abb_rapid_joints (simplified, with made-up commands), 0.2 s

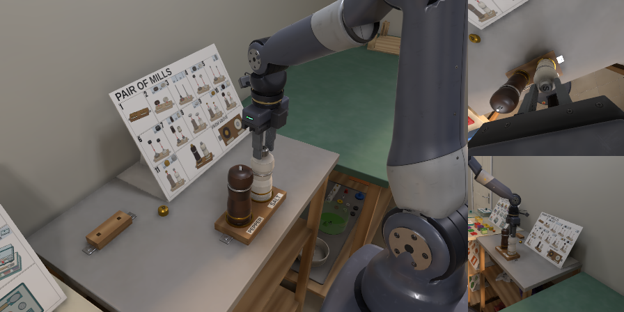R joints 22 24 96 0 60 165, 429 -146 161, 0 0 -100, -12 -99 0, 35. Torso joints 532. Base. Camera 95 489 648, 45 -68 -58, -83 -55 1
MoveAbsJ [21.7,24.3,96.2,0.1,59.5,165.3], v10, fine, tool0;
g_MoveTo 34.8;
Set_torso [531.8];
Set_base [0.0,0.0,0.0];

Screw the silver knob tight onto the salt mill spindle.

MoveAbsJ [21.6,24.4,96.0,0.1,59.7,154.4], v10, fine, tool0;
Set_base [-0.1,0.0,0.0];
